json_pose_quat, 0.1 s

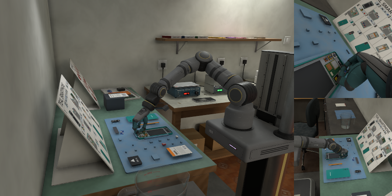R 535 -96 8, 3 1 -100, 96 27 4, 0, tips 15 33 90, 16 42 92, 5 36 58. Base. Camera 804 749 452, -32 -90 -30, -94 33 1
{"arm": {"position": [0.535, -0.096, 0.008], "rotation": [0.011, 0.603, 0.798, 0.015], "gripper": 0.000, "thumb": [0.015, 0.033, 0.090], "index": [0.016, 0.042, 0.092], "middle": [0.005, 0.036, 0.058]}, "base": [0.000, 0.000, 0.000]}

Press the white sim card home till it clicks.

{"arm": {"position": [0.534, -0.096, 0.007], "rotation": [0.010, 0.644, 0.765, 0.013], "thumb": [0.015, 0.035, 0.089], "index": [0.017, 0.040, 0.090]}}
